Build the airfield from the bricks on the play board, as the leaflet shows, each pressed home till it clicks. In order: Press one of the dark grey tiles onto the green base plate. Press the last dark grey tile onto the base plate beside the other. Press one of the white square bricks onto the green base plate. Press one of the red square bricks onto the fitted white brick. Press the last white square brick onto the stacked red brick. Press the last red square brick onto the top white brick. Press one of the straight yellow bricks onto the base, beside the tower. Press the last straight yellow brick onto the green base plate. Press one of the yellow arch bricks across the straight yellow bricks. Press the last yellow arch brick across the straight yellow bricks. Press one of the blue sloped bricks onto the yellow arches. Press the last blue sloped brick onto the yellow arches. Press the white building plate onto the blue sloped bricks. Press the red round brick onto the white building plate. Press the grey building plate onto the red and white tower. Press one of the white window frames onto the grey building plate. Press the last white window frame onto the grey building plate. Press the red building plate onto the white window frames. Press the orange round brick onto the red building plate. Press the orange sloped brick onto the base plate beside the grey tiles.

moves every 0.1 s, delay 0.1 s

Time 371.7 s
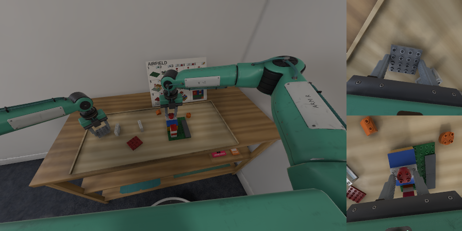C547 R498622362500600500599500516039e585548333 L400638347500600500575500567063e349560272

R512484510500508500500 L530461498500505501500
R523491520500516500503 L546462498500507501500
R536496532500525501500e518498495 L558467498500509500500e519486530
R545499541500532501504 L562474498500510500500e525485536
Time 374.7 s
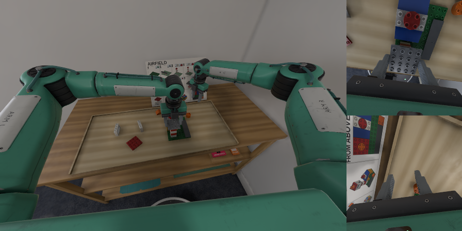C547 R539626400500600500563500422046e598552329 L501618342500600500599500516063e411550322

L499504498499500500500
L499507499
L500507499
L500504499
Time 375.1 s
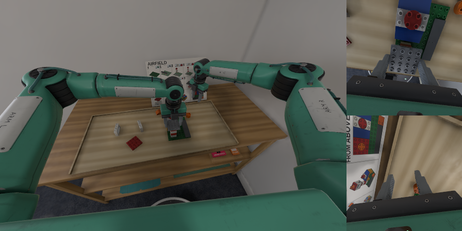C547 R539626400500600500563500422046e598552329 L501620342500600499599500516063e411552323

hold
L499500499
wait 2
L499502499
L499504499
L499508499
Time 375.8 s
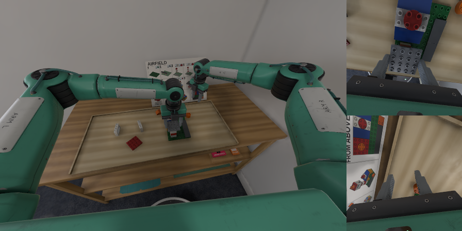C547 R539626400500600500563500422046e598552329 L501622342500600499599500516063e411553323

R499499499 L499511499
L499509499
hold
hold
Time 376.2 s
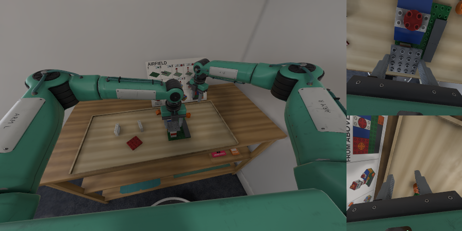C547 R539626400500600500563500422046e598552330 L501623342500600499599500516063e411554323

L499504499
L499500499
hold
L499499499500500500510
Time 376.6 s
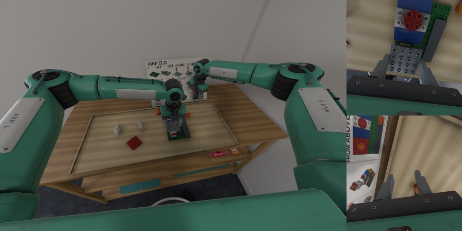C547 R539626400500600500563500422046e598552329 L501622342500600499599500516063e411553323

L499499499500500500508
hold
hold
L500498499
L500491499e502494500
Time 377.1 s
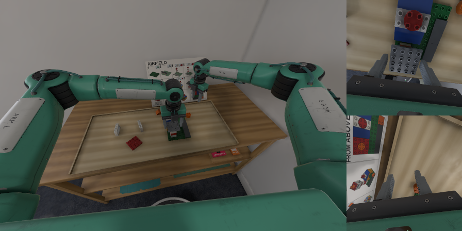C547 R539626400500600500563500422046e598552329 L501622342500600499599500516071e411553323

L498484499e500489499
L490483501501499500500
L479486504501497500483
L462492510500494500500
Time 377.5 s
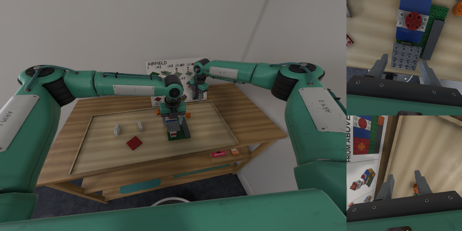C547 R539626400500600500563500422046e598552329 L500617342500600500599500517071e409550322

L448498514500491500465
L439503515500490500500e455503480
L437508515500490500500e455504477
L439520515500490500500e460513478
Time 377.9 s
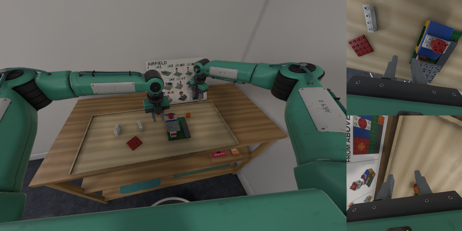C547 R539626400500600500563500422046e598552329 L479616348500600500596500528030e392549315

L444531515500490500500e468518481
L457529511500493501500
L473519506500496501500
L489508502
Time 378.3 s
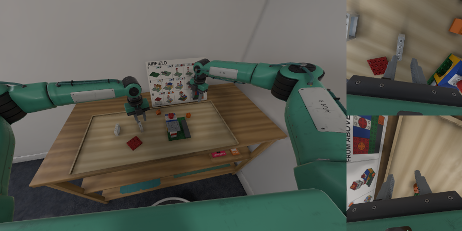C547 R539626400500600500563500422046e599552329 L455627355500600499591500541030e378555306

L497502500501499500500
hold
hold
L501499499
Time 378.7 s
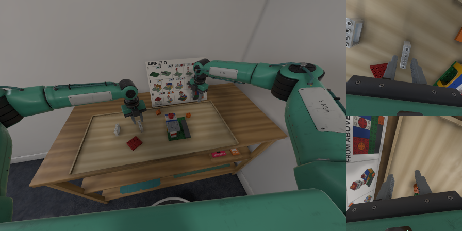C547 R539626400500600500563500422046e598552329 L452630356500600500590500543030e375556305

hold
L502499499
L502499499
hold
hold
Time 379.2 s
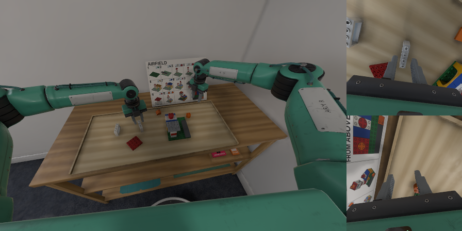C547 R539626400500600500563500422046e598552329 L453630356500600500590500543030e376556305

L501512499
L502523498
L501521498
L500511499
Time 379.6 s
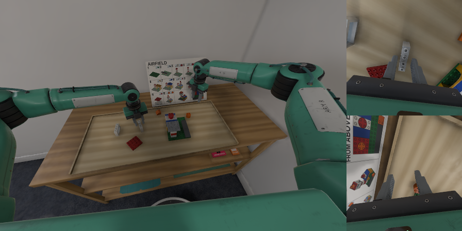C547 R539626400500600500563500422046e598552329 L453635356500600500590500543030e377559306

L500504499
hold
hold
L500499500500500500477
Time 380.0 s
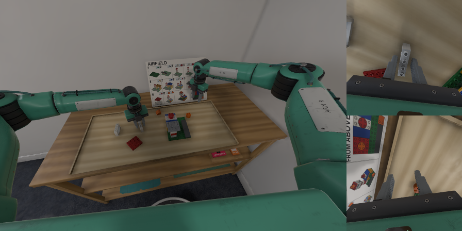C547 R539626400500600500563500422046e598552329 L453638356500600500590500543030e377561306

hold
L500499499
hold
hold
hold
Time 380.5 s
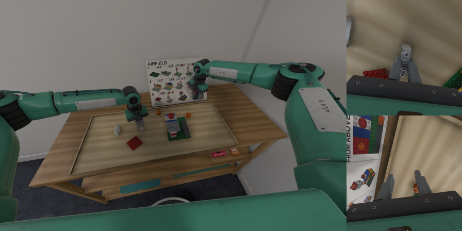C547 R539626400500600500563500422046e598552329 L453638356500600500590500543014e377561306

hold
hold
L499499499
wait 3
L510486497500502500500
L523472494500504500500e514486510
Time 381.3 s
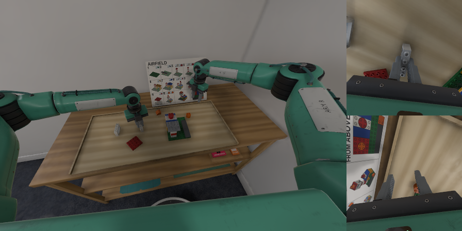C547 R539626400500600500563500422046e598552329 L453638356500600500590500543014e377561306

L543460490500506500500e527479518
L559453486500509500500e538478523
L567450485500510500500e546475524
L569453484500510500500
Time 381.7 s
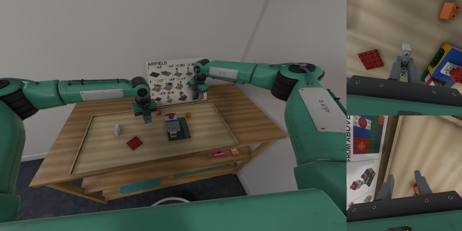C547 R539626400500600500563500422046e598552329 L470622352500600500594500534014e387553313

L567466484500510500500
L562483485500510500500
L546503488500507499500e542502513
L529515492500504499500
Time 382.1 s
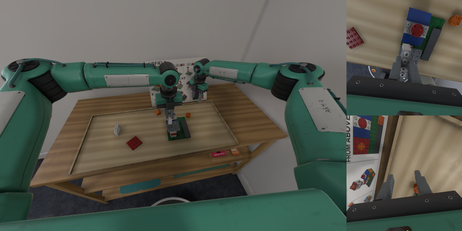C547 R539626400500600500563500422046e598552329 L499608345499600500598501520014e410545322

L512512496
L502504498
hold
L499499499
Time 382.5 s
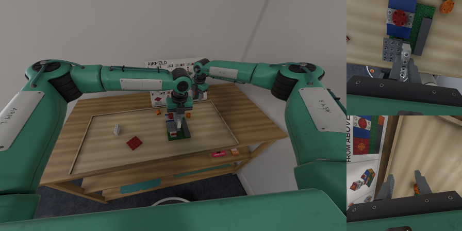C547 R539626400500600500563500422046e598552329 L508612343500600500599500516014e417547323

hold
L499503499500501499500
L499507499500501497500
L499507499
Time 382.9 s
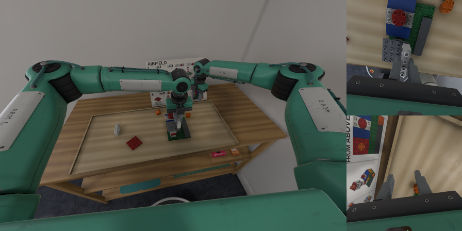C547 R539626400500600500563500422046e598552329 L507613343501600500599499515014e416547323

L499505499
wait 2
L499502499
L499504499
L499507499
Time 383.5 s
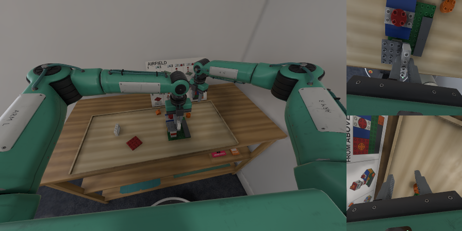C547 R539626400500600500563500422046e598552329 L507615343503600500599498515014e415550324

L499511499
hold
hold
L499509499
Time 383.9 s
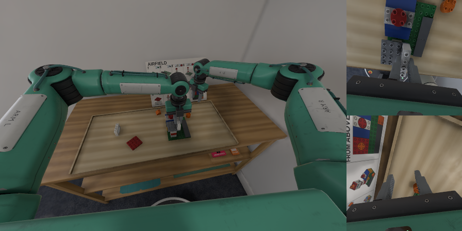C547 R539626400500600500563500422046e598552330 L508616343503600500599497515014e416550324

hold
L499508499
L499504499
L499500499
L499499499
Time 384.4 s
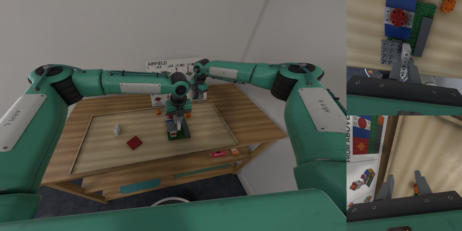C547 R539626400500600500563500422046e598552330 L508616343502600500599498515014e416550324

L499499498500500500510
L499499498500500500508
hold
hold
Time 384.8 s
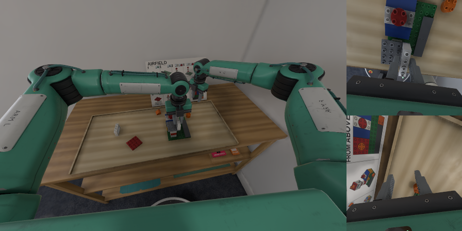C547 R539626400500600500563500422046e598552329 L507616343502600499599498515022e415550324

L499498499
L499491499
L500483499
L499479499
L496479499500500501500
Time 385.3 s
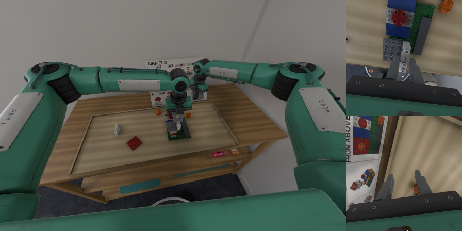C547 R539626400500600500563500422046e598552329 L508611343502600499599498515022e415548323

L484487500e489492496
L469495502501500500503e474496492
L451499502500500500500e459501487
L438500503e448504481
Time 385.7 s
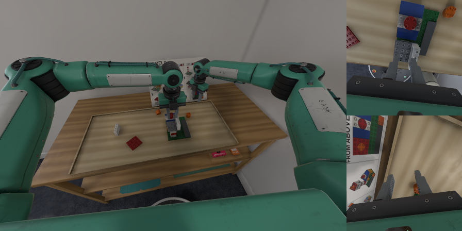C547 R539626400500600500563500422046e598552329 L498607344501600500599499515025e409544321

L432500503e444503475
L431500503500500501504e447505472
L432502503e450506469
L433507503e455508468
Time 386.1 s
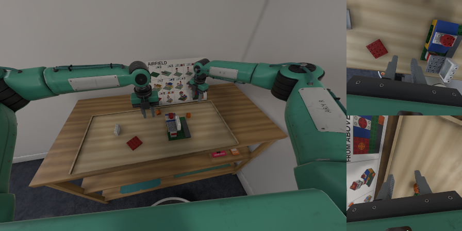C547 R539626400500600500563500422046e598552329 L468607346501600500599499515029e385546310

L432519504e457514466
L432531504e463518467
L435537503500500501500e469520469
L441537503e474518471
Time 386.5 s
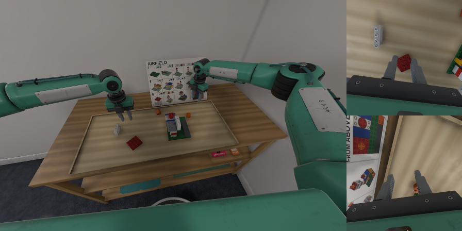C547 R539626400500600500563500422046e599552329 L438617348501600500599499515029e365551295

L455530502
L472518501
L488508500
hold
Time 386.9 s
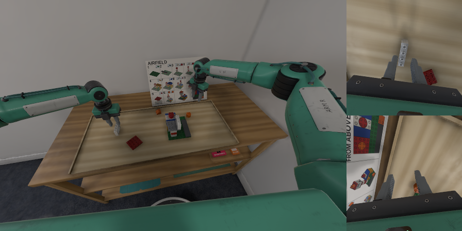C547 R539625400500600500563500422046e599551329 L421628350500600500599500515029e356557284

hold
hold
L500499499
hold
L500506499
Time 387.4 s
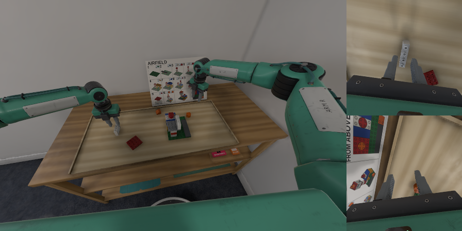C547 R539625400500600500563500422046e599551329 L421628350500600500599500515029e356557284

L500519499
L500523499
L500516500
L500507499
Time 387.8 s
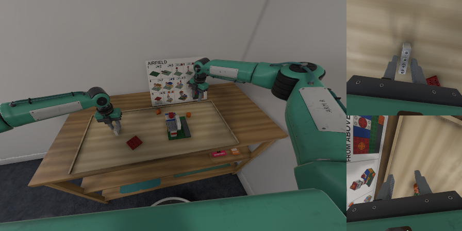C547 R539625400500600500563500422046e599551329 L420636350500600500599500515029e356560285

hold
L501499499
L501499499500500500477
hold
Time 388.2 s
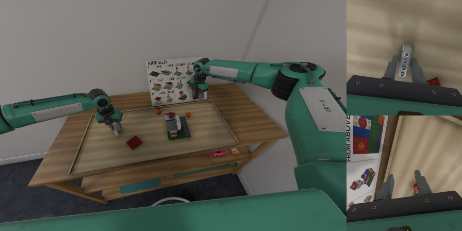C547 R539625400500600500563500422046e599551329 L420637350500600500599500515029e356561285

hold
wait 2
L500499500
hold
hold
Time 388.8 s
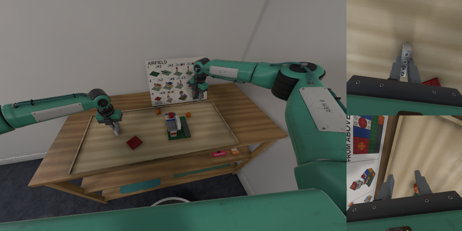C547 R539625400500600500563500422046e598551329 L420637350500600500599500515014e356561285

hold
L509495498
L521489497
L537480496e516491521
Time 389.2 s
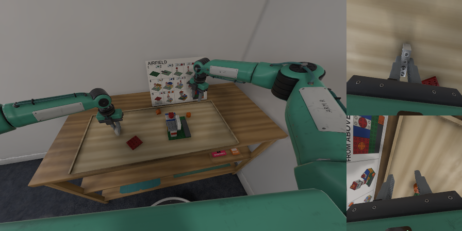C547 R539625400500600500563500422046e599551329 L423636349500600500599500515014e357561286

Re497498501 L551473494e523487528
L559471493e530488533
L561471493e533488533
L562469494e538487534
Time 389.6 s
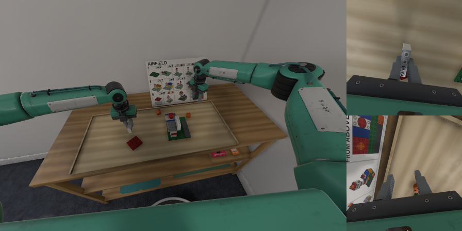C547 R539626400500600500563500422046e598551329 L446626347500600500599500515014e366557296

L562471493e542486533
L562474493
L561479493
L559487493
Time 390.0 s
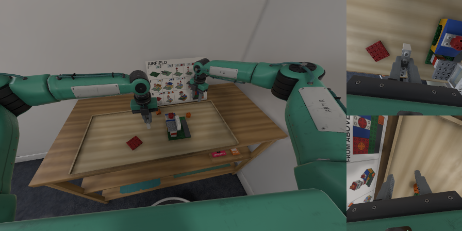C547 R539626400500600500563500422046e598551329 L473614344500600500599500515014e383550310

L555495493e546496522
L541499495
L525500497501500500500
L511500498
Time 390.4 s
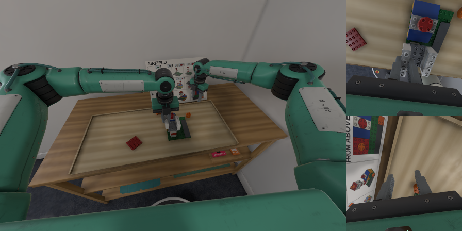C547 R539626400500600500563500422046e598551329 L494612341499600499599501515014e402548319

hold
hold
hold
hold
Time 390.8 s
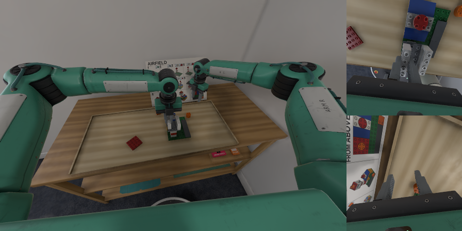C547 R539626400500600500563500422046e598551329 L496612341500600500599500515014e405548320

hold
L499503499
L499507498499499500500
L499507498
L499505499
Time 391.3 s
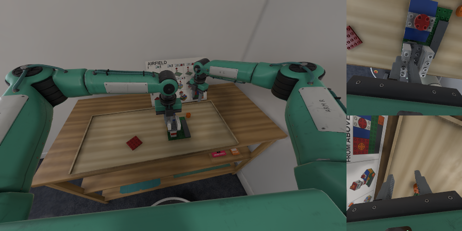C547 R539626400500600500563500422046e598551329 L496614341500600499599501516014e405549321

hold
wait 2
L500502499
L500504499
L500508499500500499500
